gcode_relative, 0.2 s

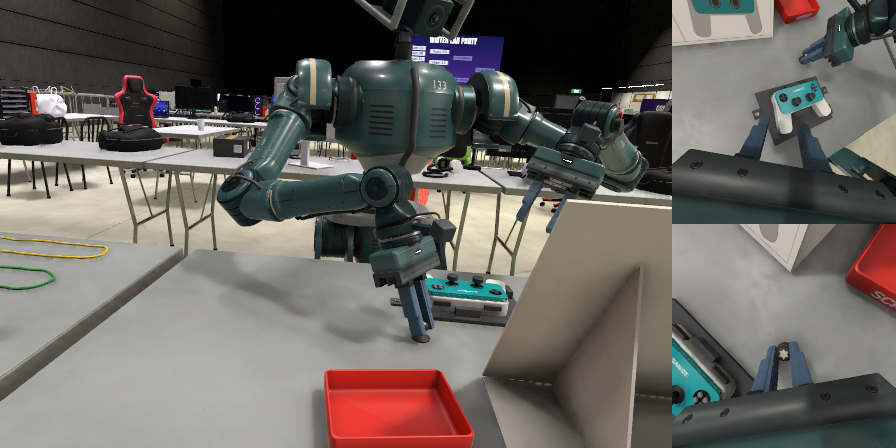R 531 -73 23, 27 27 -92, 68 -73 -1, 16. L 422 150 157, 26 -53 -80, -72 -66 20, 40. Base. Camera 1092 -288 330, -95 14 -27, 13 99 5

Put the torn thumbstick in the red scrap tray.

T1 G91 G1 X0.1 Y-0.1 Z15.0 A0.0 B0.0 C0.0 S0.0
